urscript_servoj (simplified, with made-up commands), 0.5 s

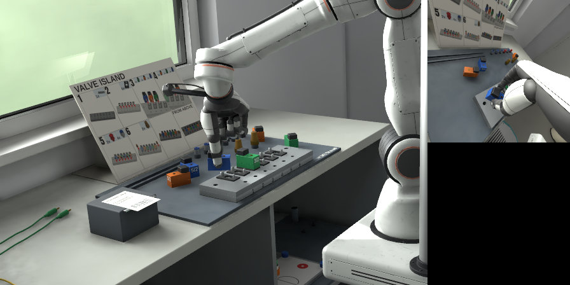R joints -32 -2 117 -64 83 82, 505 122 105, 2 0 -100, 53 -85 1, 9, tips 21 45 176, 23 87 179, 9 64 89, -15 61 80, -31 60 72. Torso joints 403. Base. Camera -564 1422 656, 61 -74 -29, -78 -62 -8
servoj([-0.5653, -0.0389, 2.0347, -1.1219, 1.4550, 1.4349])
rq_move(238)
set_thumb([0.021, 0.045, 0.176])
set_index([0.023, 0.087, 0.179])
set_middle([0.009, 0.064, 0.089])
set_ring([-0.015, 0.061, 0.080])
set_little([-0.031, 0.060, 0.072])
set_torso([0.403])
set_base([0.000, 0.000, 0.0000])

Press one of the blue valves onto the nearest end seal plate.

servoj([-0.4940, 0.1284, 1.8657, -1.1431, 1.7865, 1.6060])
rq_move(255)
set_thumb([0.027, 0.084, 0.160])
set_index([0.029, 0.048, 0.161])
set_ring([-0.015, 0.062, 0.079])
set_little([-0.030, 0.059, 0.072])
set_base([0.000, 0.000, -0.0001])
